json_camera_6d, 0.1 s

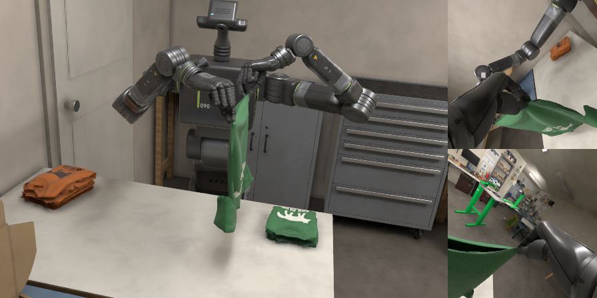R 16 -81 1157, 34 94 6, 74 -23 -64, 0, tips 12 44 125, 17 52 126, 7 45 63, -10 43 56, -22 41 51. L 67 -165 1377, -32 95 2, 95 32 8, 0, tips 13 -40 125, 24 -47 125, 6 -50 126, -10 -43 56, -22 -42 51. Base. Camera 1590, 7 -93 -37
{"right": {"position": [0.016, -0.081, 1.157], "rotation": [0.583, -0.260, 0.769, 0.737, -0.228, -0.636], "gripper": 0.000, "thumb": [0.012, 0.044, 0.125], "index": [0.017, 0.052, 0.126], "middle": [0.007, 0.045, 0.063], "ring": [-0.010, 0.043, 0.056], "little": [-0.022, 0.041, 0.051]}, "left": {"position": [0.067, -0.165, 1.377], "rotation": [-0.067, -0.046, 0.997, 0.945, 0.317, 0.078], "gripper": 0.000, "thumb": [0.013, -0.040, 0.125], "index": [0.024, -0.047, 0.125], "middle": [0.006, -0.050, 0.126], "ring": [-0.010, -0.043, 0.056], "little": [-0.022, -0.042, 0.051]}, "base": [0.000, 0.000, 0.000]}

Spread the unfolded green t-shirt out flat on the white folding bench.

{"right": {"position": [0.015, -0.080, 1.157], "rotation": [0.584, -0.260, 0.769, 0.737, -0.227, -0.637], "gripper": 0.000, "thumb": [0.019, 0.081, 0.106], "index": [0.024, 0.017, 0.105], "middle": [0.007, 0.045, 0.063], "ring": [-0.010, 0.043, 0.056], "little": [-0.021, 0.041, 0.051]}, "left": {"position": [0.067, -0.165, 1.377], "rotation": [-0.066, -0.044, 0.997, 0.945, 0.318, 0.077], "gripper": 0.000, "thumb": [0.020, -0.075, 0.106], "index": [0.018, -0.031, 0.116], "middle": [0.004, -0.032, 0.115], "ring": [-0.010, -0.042, 0.056], "little": [-0.022, -0.042, 0.051]}, "base": [0.000, 0.000, 0.000]}
